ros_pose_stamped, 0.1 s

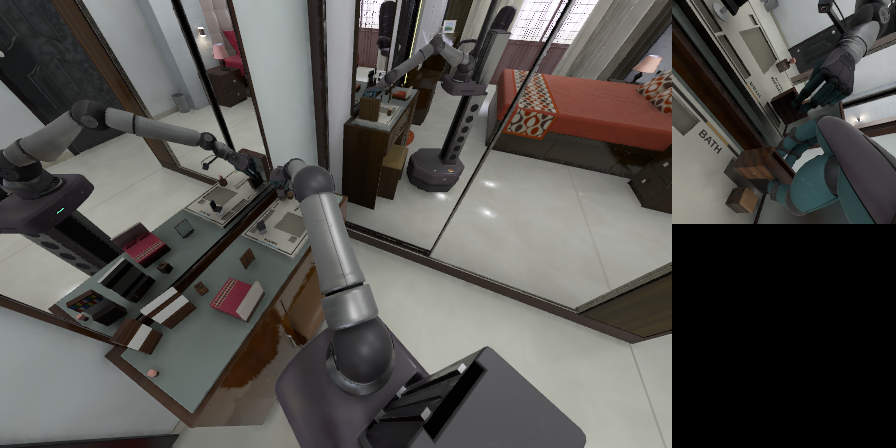R 819 -204 105, 32 -28 -91, 85 51 14, 21, tips 15 28 124, 24 65 125, 6 64 126, -10 42 56, -22 42 51. Base. Head -38 48. Camera 6 105 775, 52 -41 -75, -61 -79 0
pose: {position: {x: 0.8191, y: -0.2042, z: 0.1045}, orientation: {x: 0.493, y: 0.843, z: -0.041, w: 0.212}}
gripper: {position: 0.0209}
thumb: {thumb_x: 0.0151, thumb_y: 0.0283, thumb_z: 0.1243}
index: {index_x: 0.0237, index_y: 0.0645, index_z: 0.1254}
middle: {middle_x: 0.0059, middle_y: 0.0639, middle_z: 0.1255}
ring: {ring_x: -0.0100, ring_y: 0.0420, ring_z: 0.0560}
little: {little_x: -0.0219, little_y: 0.0421, little_z: 0.0510}
base: {forward: 0.0000, left: 0.0000, turn_left: 0.000}
head: {pan: -0.657, tilt: 0.843}

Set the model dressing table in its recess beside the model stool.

pose: {position: {x: 0.8211, y: -0.2095, z: 0.0947}, orientation: {x: 0.503, y: 0.836, z: -0.043, w: 0.216}}
gripper: {position: 0.0061}
thumb: {thumb_x: 0.0161, thumb_y: 0.0453, thumb_z: 0.1193}
index: {index_x: 0.0227, index_y: 0.0569, index_z: 0.1231}
middle: {middle_x: 0.0063, middle_y: 0.0546, middle_z: 0.1219}
ring: {ring_x: -0.0103, ring_y: 0.0418, ring_z: 0.0562}
little: {little_x: -0.0212, little_y: 0.0413, little_z: 0.0516}
base: {forward: -0.0002, left: -0.0002, turn_left: 0.000}
head: {pan: -0.655, tilt: 0.843}
